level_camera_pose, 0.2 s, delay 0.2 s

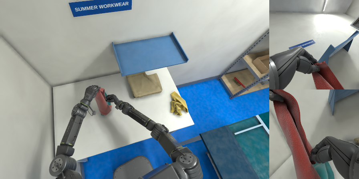R -174 1038 451, -92 40 1, -7 -19 98, 0, tips 13 31 106, 18 43 106, 6 44 106, -10 38 102, -24 40 92. L -199 847 449, 38 47 80, -20 88 -43, 0, tips 13 -31 106, 19 -44 106, 2 -41 106, -10 -39 102, -23 -40 91. Base. Camera 1214, 5 88 47, 100 -6 0
R457760363408540501493481598000t500500500i500500500m500500500r500500500l500500500 L450712362538547580480588457000t500500500i500500500m500500500r500500500l500500500 B500500500

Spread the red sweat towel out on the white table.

R467754362412546510494468595000t504537480i497480490m499490495 L447713358540548578478588457000t505463479i496523489m502510494
